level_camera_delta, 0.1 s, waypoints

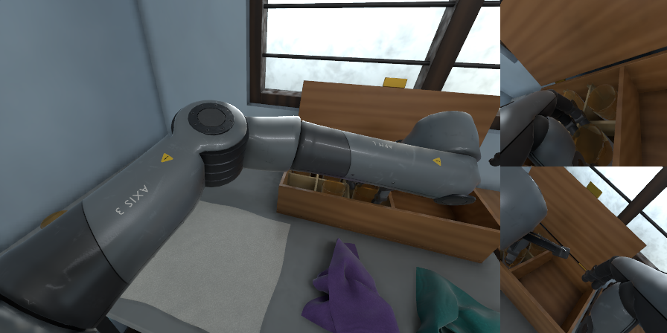R 447 212 274, -1 100 -1, 13 1 99, 96, tips 17 -13 122, 29 106 123, 6 107 125, -18 107 121. L 280 352 410, -1 100 0, 32 1 -95, 49, tips 16 -12 124, 26 -79 125, 6 -77 125, -13 -42 57. Base. Head 17 34. Camera 440, 0 56 83, 100 0 0

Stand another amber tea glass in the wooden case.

R500500500 L500500500500500500508t500504500i500496500m500495500r500501501 B500500500 E499501
